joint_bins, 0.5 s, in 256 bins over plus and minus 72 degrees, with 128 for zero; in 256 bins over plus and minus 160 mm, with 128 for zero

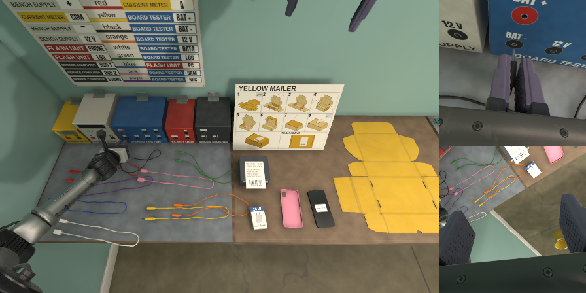R joints 126 -8 -125 38 -39 98 -142, 613 25 643, 0 0 -100, 0 -100 0, 94. L joints -17 45 0 87 -9 -24 -115, 420 593 63, 77 36 -53, 43 -90 0, 10. Torso joints 492. Base. Camera 219 28 823, 43 21 -88, 43 -90 0

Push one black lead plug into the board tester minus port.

128 128 128 127 128 128 128 255 135 131 123 123 132 127 127 0 128 128 128 128
